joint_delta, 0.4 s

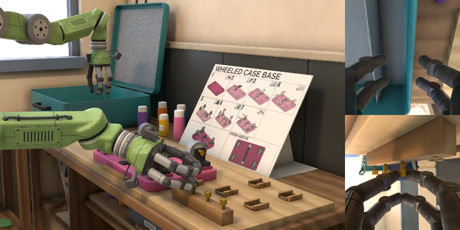R joints 15 -25 5 108 108 46 146, 433 -431 84, 59 -73 -35, 77 63 0, 8, tips 18 -11 146, 18 13 146, -18 4 143, -18 -6 143. L joints 23 35 35 32 135 127 -159, 607 424 156, 0 0 -100, -1 -100 0, 43, tips 18 30 146, 18 -29 146, -18 -29 146, -18 29 146. Torso joints 758. Base. Camera -134 -1233 404, 53 83 -19, 84 -54 0

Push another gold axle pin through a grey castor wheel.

R500486519527527520451492t500518491i500473486m500482490r500519490 L500499501500500500500501i500500500m500500500r500500500 B500500500
